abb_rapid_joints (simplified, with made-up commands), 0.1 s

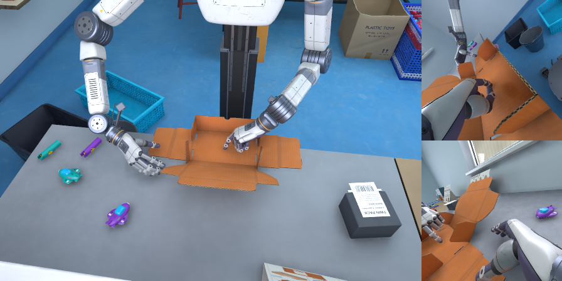R joints 28 52 -71 67 163 -46 -65, 446 -231 792, -26 77 -58, 91 40 11, 95, tips 15 -8 124, 21 101 126, 4 104 125, -13 103 122, -28 102 103. L joints -6 13 -22 104 42 -68 -71, 369 56 771, 18 -2 -98, -6 100 -3, 0, tips 33 -78 95, 28 -110 121, 5 -40 64, -10 -38 58, -22 -38 55. Torso joints 798. Base. Camera 1093 57 1608, -67 -11 -74, -14 99 -1
T_ROB_R: MoveAbsJ [28.2,52.0,-70.7,66.7,163.4,-45.9,-65.5], v10, fine, tool0;
T_ROB_R: g_MoveTo 95.3;
T_ROB_R: Set_thumb [15.2,-8.3,124.2];
T_ROB_R: Set_index [21.2,100.6,125.9];
T_ROB_R: Set_middle [4.2,103.5,125.4];
T_ROB_R: Set_ring [-12.6,103.4,121.8];
T_ROB_R: Set_little [-27.6,102.4,103.1];
T_ROB_L: MoveAbsJ [-6.4,13.1,-22.3,104.0,41.5,-68.0,-71.1], v10, fine, tool0;
T_ROB_L: g_MoveTo 0.0;
T_ROB_L: Set_thumb [32.9,-78.4,94.6];
T_ROB_L: Set_index [28.3,-110.3,121.3];
T_ROB_L: Set_middle [5.5,-40.1,63.8];
T_ROB_L: Set_ring [-10.1,-38.0,58.4];
T_ROB_L: Set_little [-21.7,-37.8,54.8];
Set_torso [798.1];
Set_base [0.0,0.0,0.0];

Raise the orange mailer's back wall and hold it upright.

T_ROB_R: MoveAbsJ [26.4,50.6,-67.6,66.6,160.1,-45.4,-63.6], v150, fine, tool0;
T_ROB_R: g_MoveTo 77.8;
T_ROB_R: Set_thumb [15.2,1.0,126.0];
T_ROB_R: Set_index [21.2,97.1,126.4];
T_ROB_R: Set_middle [4.2,98.5,125.4];
T_ROB_R: Set_ring [-12.6,97.8,121.8];
T_ROB_R: Set_little [-27.6,99.7,105.4];
T_ROB_L: MoveAbsJ [-6.3,12.9,-23.0,103.6,39.4,-68.3,-70.5], v50, fine, tool0;
T_ROB_L: Set_index [30.1,-104.2,123.1];
T_ROB_L: Set_middle [5.4,-40.1,63.8];
T_ROB_L: Set_ring [-10.2,-38.1,58.3];
T_ROB_L: Set_little [-21.4,-37.9,54.9];
